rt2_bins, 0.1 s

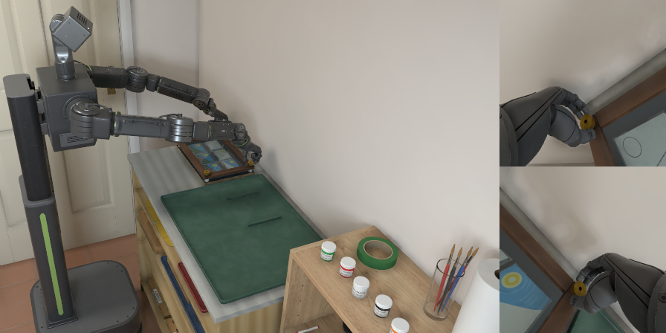R 727 -153 898, 0 0 -100, 99 13 0, 23, tips 13 21 104, 20 56 105, 4 57 104, -8 33 50, -18 34 45. L 723 157 898, 0 0 -100, -99 -13 0, 24, tips 12 -21 104, 20 -57 105, 6 -56 104, -8 -33 50, -18 -33 46. Base. Camera -143 -1773 2000, 40 75 -52, 90 -44 6

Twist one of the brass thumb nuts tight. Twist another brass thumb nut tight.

0 128 128 128 128 128 129 165 128 127 128 128 128 128 128 128 128 128 128 128 128 128 128 128 128 128 128 128 128 159 128 130 128 128 128 128 128 128 128 128 128 129 128 128 128 128 128 128
